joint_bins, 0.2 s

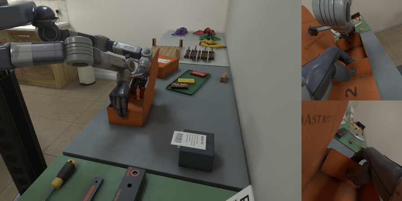R joints -16 87 -123 49 85 -117 158, 499 -85 57, 5 -37 -93, -12 -92 37, 13, tips 16 34 122, 24 62 125, 6 62 125, -11 46 59, -22 42 51. L joints 39 70 -87 51 133 -84 -79, 508 138 52, -28 -35 -90, -7 94 -34, 0, tips 15 -42 122, 25 -52 125, 7 -53 127, -10 -43 56, -22 -41 51. Torso joints 574. Base. Camera 665 -838 539, -6 87 -48, 100 6 -1

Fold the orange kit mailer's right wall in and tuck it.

117 126 112 115 138 128 124 1 128 128 128 128 128 128 128 128 128 128 129 129 128 128 128 128 128 128 127 128 128 128 0 128 128 128 128 128 128 128 128 128 128 128 128 128 128 128 129 128 128 128
